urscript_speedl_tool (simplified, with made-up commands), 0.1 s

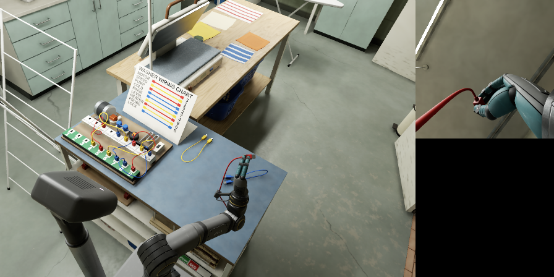R 209 730 596, 24 -47 85, -20 -88 -43, 12, tips 13 25 104, 17 50 106, 4 50 105. Base. Camera 2156, 9 73 68, 99 -12 0

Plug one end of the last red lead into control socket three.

speedl(in_tool([-0.001, 0.003, -0.003, 0.00, 0.00, 0.00]), a=5)
rq_move(255)
set_thumb([0.000, 0.000, 0.000])
set_index([0.000, 0.000, 0.000])
set_middle([0.000, 0.000, 0.000])
set_base([-0.046, 0.327, 0.01])
